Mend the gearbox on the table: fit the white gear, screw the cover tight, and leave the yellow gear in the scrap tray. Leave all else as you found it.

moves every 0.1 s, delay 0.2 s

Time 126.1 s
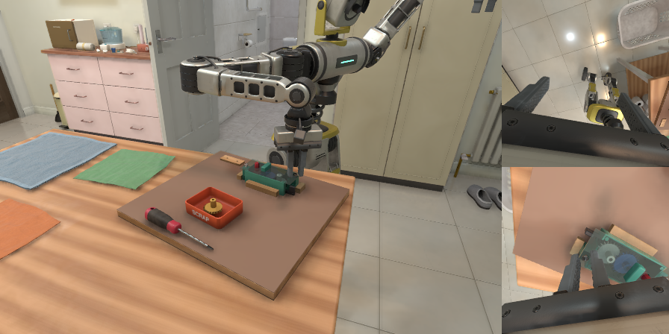C527 R530595429501600500402501479018e465537462 L677502514500600500424500435110e659479576

hold
hold
R500500500500501500491
hold
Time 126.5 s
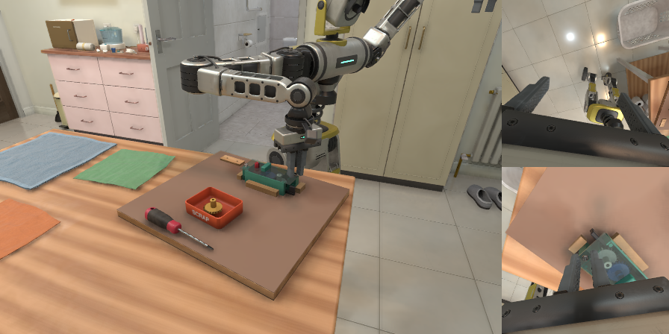C527 R529595430500600500408500460018e465537462 L677502514500600500424500435110e659479576

R500500500500500500497
hold
R500500500500504500500
R500500500500522500500
R500500500500541500500
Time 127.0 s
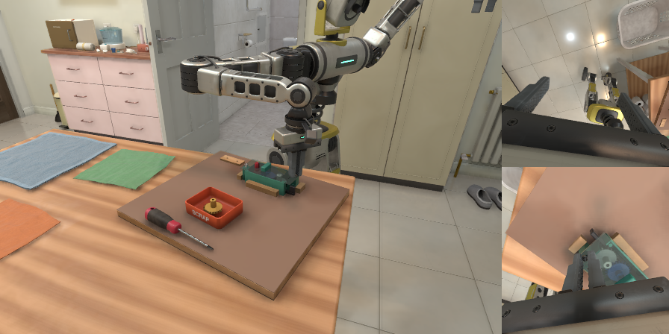C527 R529595430500600500408500461009e465537461 L677502514500600500424500435110e659479576

R500500500500551500500e498503500
R500500500500554500500
R500500500500554500500
R500500500500554500500
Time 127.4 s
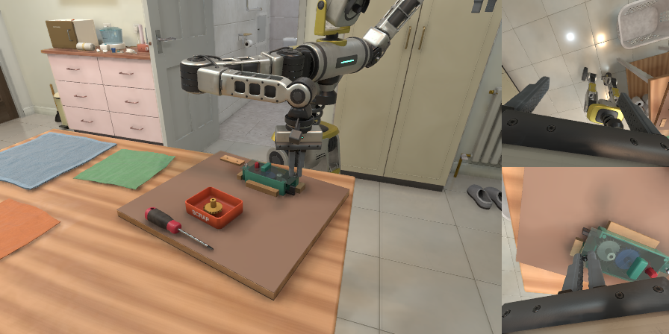C527 R530595430500600500400500510009e465537462 L677502514500600500424500435110e659479576

R500500500500553500500
R500500500500553500500e498502500
R500500500500554500500
R500500500499554500500
